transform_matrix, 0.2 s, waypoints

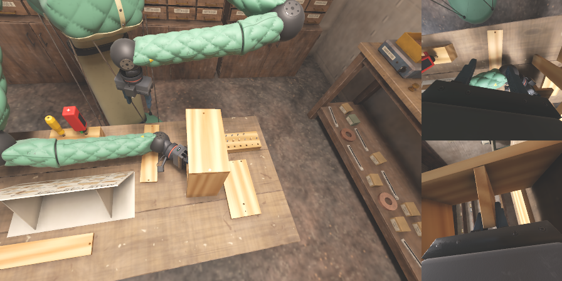R 733 47 118, 94 35 0, 0 0 -100, 16. L 416 -32 245, 0 1 -100, 71 70 1, 66. Base. Camera 950 -182 868, -35 39 -85, 58 80 13
right matrix: 0.349 -0.004 0.937 0.733 -0.937 0.004 0.349 0.047 -0.005 -1.000 -0.002 0.118; gripper: 0.016
left matrix: -0.700 0.715 0.001 0.416 0.715 0.699 0.009 -0.032 0.006 0.007 -1.000 0.245; gripper: 0.066
base: 0.000 0.000 0.000

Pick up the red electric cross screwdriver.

right matrix: 0.346 -0.001 0.938 0.734 -0.938 -0.004 0.346 0.045 0.003 -1.000 -0.002 0.117; gripper: 0.000
left matrix: -0.765 0.644 -0.007 0.363 0.644 0.765 0.003 -0.147 0.007 -0.002 -1.000 0.262
base: 0.000 0.000 -0.001
